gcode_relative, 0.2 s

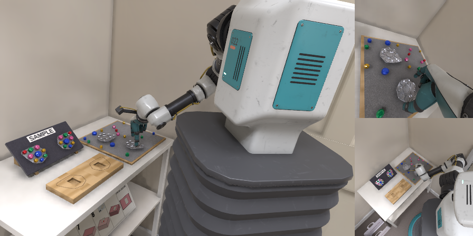R 187 -534 50, 0 1 -100, 9 -100 -1, 51, tips 15 1 125, 15 92 126, 6 43 74, -10 40 66, -22 39 60. Base. Camera 316 467 591, -27 -88 -38, -96 23 15

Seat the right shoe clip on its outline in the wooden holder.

G91 G1 X0.4 Y0.6 Z-6.3 A0.0 B0.0 C0.0 S50.9
